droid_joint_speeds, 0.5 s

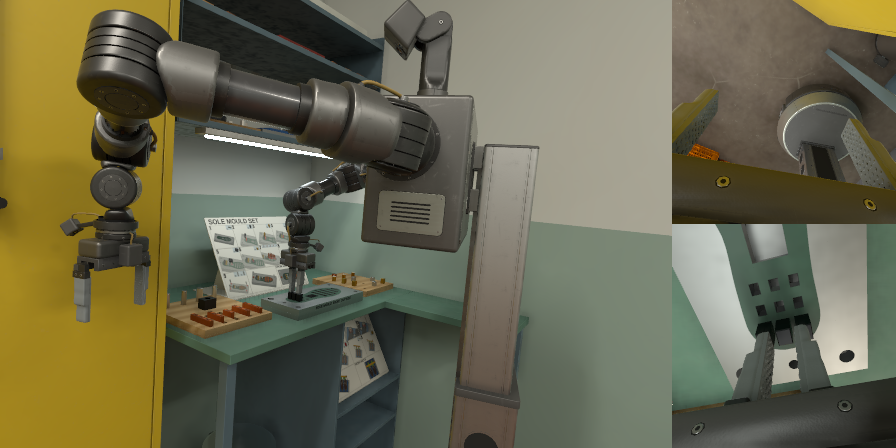R joints 83 43 -110 105 -68 -11 77, 469 -309 72, 0 0 -100, -96 28 0, 20. L joints 101 45 -118 99 -69 5 143, 519 362 170, 0 0 -100, 0 -100 0, 110. Torso joints 868. Base. Camera -79 934 409, 32 -94 -9, -94 -33 8

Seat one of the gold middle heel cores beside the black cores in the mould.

[0.13, 0.40, -0.06, 0.10, 0.00, 0.07, -0.28, 0.79, 0.00, 0.00, 0.00, 0.00, 0.00, 0.00, 0.00, 0.00, -0.001, 0.000, 0.000, 0.000]
